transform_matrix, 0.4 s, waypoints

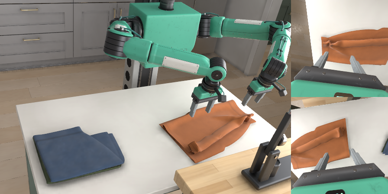R 618 -119 183, -13 0 -99, 5 -100 0, 73. L 592 192 158, -25 -1 -97, 4 -100 0, 73. Base. Camera 1428 -873 885, -73 44 -53, 45 89 12
right matrix: 0.991 0.045 -0.128 0.618 0.045 -0.999 -0.002 -0.119 -0.128 -0.003 -0.992 0.183; gripper: 0.073
left matrix: 0.967 0.043 -0.253 0.592 0.041 -0.999 -0.013 0.192 -0.253 0.002 -0.967 0.158; gripper: 0.073
base: 0.000 0.000 0.000

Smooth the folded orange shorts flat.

right matrix: 0.990 0.129 -0.053 0.596 0.129 -0.992 -0.008 -0.103 -0.054 0.001 -0.999 0.145; gripper: 0.110
left matrix: 0.990 0.082 -0.111 0.552 0.081 -0.997 -0.008 0.187 -0.112 -0.002 -0.994 0.125; gripper: 0.110
